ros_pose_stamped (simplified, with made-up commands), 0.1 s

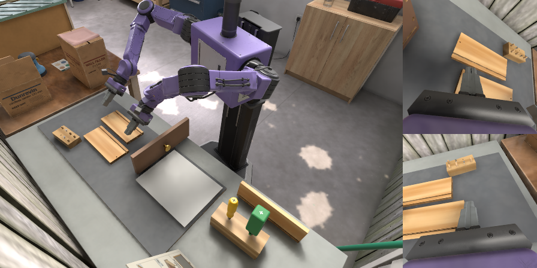R 553 -281 839, 77 19 -61, 24 -97 0, 0. L 526 -43 835, 71 4 -70, 36 -88 32, 0. Base. Camera 677 723 1624, -39 -55 -74, -84 55 4
right_pose: {position: {x: 0.5526, y: -0.2807, z: 0.8389}, orientation: {x: -0.891, y: -0.108, z: -0.437, w: 0.054}}
right_gripper: {position: 0.0000}
left_pose: {position: {x: 0.5263, y: -0.0433, z: 0.8353}, orientation: {x: 0.892, y: 0.232, z: 0.380, w: 0.078}}
left_gripper: {position: 0.0000}
base: {forward: 0.0000, left: 0.0000, turn_left: 0.000}

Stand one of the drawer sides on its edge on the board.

right_pose: {position: {x: 0.5525, y: -0.2808, z: 0.8389}, orientation: {x: -0.891, y: -0.108, z: -0.437, w: 0.054}}
right_gripper: {position: 0.0002}
left_pose: {position: {x: 0.5066, y: -0.0335, z: 0.8357}, orientation: {x: 0.896, y: 0.173, z: 0.409, w: 0.010}}
left_gripper: {position: 0.0044}
